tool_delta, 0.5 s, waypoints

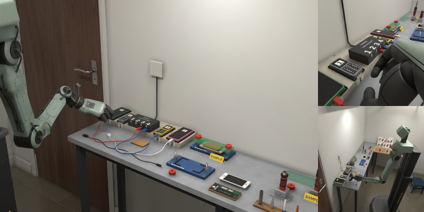R -274 851 1901, 33 80 51, 91 -12 -40, 12, tips 22 34 129, 24 79 130, 8 52 89, -13 48 80. Base. Camera 1728, 0 38 92, 100 0 0

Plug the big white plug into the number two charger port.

R440544494543505449501t500500500i500500500m500500500r500500499
